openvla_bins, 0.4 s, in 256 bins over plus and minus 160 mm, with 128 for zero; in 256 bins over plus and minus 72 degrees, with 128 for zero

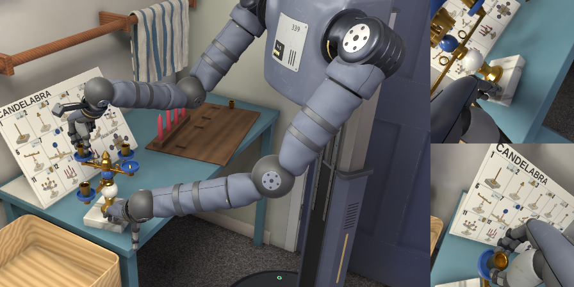R -368 8 1300, -2 87 50, -66 -38 64, 20, tips 15 28 124, 24 63 125, 7 62 126, -11 43 56, -22 42 51. L -241 239 1282, -19 81 56, 48 57 -66, 96, tips 15 12 123, 21 -106 124, 4 -107 125, -13 -107 122, -28 -104 102. Base. Camera 882, 3 -87 -49

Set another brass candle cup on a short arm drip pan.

128 128 128 129 111 118 66 127 115 131 129 135 129 128 136 130 128 128 128 128 128 128 128 128 128 128 128 128 255 128 128 128 128 128 128 128 128 128 128 128 128 128 128 128 128 128 128
